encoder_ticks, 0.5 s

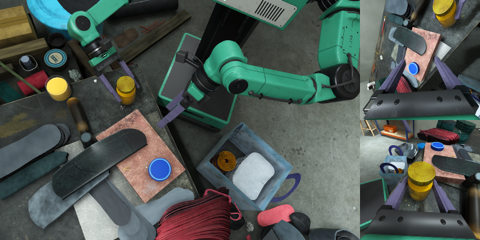R joints -7 33 19 82 -87 83 -89, 434 -257 72, 39 77 -51, 89 -45 -1, 62. L joints 75 18 -75 92 -125 69 -26, 493 -113 170, 48 -37 -79, -84 4 -53, 79. Torso joints 562. Camera 746 -107 832, -36 5 -93, -33 93 17
1970,2426,2269,2976,1063,2996,1032,62,2906,2255,1192,3090,630,2828,1750,79,562

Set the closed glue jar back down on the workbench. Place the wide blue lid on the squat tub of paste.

2130,2464,2237,2748,1051,3018,964,52,2813,2251,1304,2924,616,2770,2109,79,562
